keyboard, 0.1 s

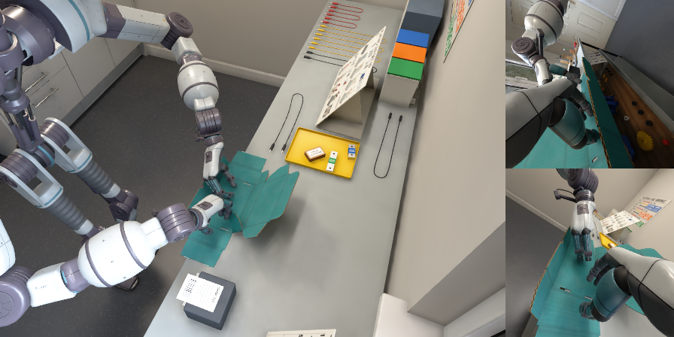R -136 1054 598, 15 99 6, 57 -13 81, 50, tips 21 22 153, 29 93 154, 6 93 155. L -98 1074 746, 56 78 -29, 33 10 94, 30, tips 20 -32 153, 30 -83 154, 6 -83 154. Base. Camera 1878, -1 79 61, 100 1 0

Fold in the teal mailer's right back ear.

R> a23 r8 s2 k1 e1 L> x18 thumb 0 -1 0
